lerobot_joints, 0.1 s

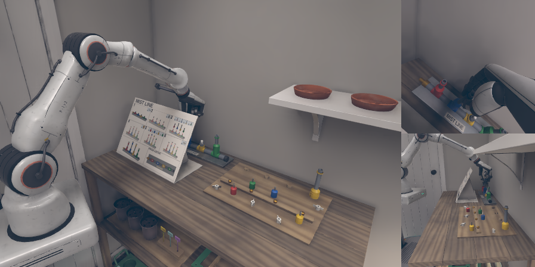R joints -20 33 82 0 32 -19, 748 291 150, -1 1 -100, 91 42 0, 5, tips 20 52 176, 34 79 178, 9 78 178, -14 58 84, -30 58 76. Torso joints 488. Base. Camera 110 -726 639, 52 74 -41, 82 -57 2
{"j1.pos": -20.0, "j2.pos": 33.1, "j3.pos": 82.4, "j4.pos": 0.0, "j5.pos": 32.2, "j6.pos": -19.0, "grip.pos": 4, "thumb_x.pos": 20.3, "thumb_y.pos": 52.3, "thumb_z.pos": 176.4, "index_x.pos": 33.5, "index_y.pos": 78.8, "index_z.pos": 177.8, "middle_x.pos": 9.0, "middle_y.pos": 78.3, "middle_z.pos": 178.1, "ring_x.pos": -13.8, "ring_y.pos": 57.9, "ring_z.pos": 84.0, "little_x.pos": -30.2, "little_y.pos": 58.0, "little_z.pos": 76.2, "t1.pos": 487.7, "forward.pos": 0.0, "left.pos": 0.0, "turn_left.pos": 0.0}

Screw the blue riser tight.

{"j1.pos": -22.4, "j2.pos": 32.8, "j3.pos": 82.8, "j4.pos": -16.4, "j5.pos": 32.4, "j6.pos": 4.6, "grip.pos": 0, "thumb_x.pos": 23.2, "thumb_y.pos": 65.6, "thumb_z.pos": 171.8, "index_x.pos": 31.9, "index_y.pos": 73.2, "index_z.pos": 175.8, "middle_x.pos": 8.7, "middle_y.pos": 70.8, "middle_z.pos": 175.0, "ring_x.pos": -13.9, "ring_y.pos": 58.6, "ring_z.pos": 81.3, "little_x.pos": -30.2, "little_y.pos": 59.0, "little_z.pos": 73.2, "t1.pos": 487.7, "forward.pos": -0.1, "left.pos": -0.1, "turn_left.pos": 0.0}
